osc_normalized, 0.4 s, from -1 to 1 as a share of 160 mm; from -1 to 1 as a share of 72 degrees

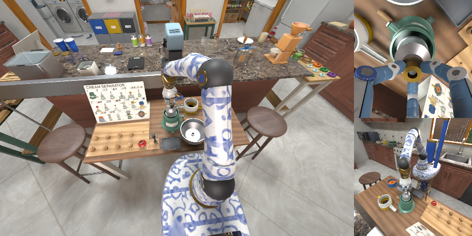R 554 126 215, -1 0 -100, -22 98 0, 26, tips 0 -21 146, 17 11 145, -19 10 146. Base. Head -6 54. Camera 14 143 801, 58 -7 -81, -11 -99 0

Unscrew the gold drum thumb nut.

[-0.004, 0.004, 0.009, 0.004, 0.002, 0.653, 0.84, 0.000, 0.000, 0.000, 0.006, -0.012, 0.006, 0.008, 0.008, 0.000, 0.000, 0.000, 0.000, 0.000, 0.000]
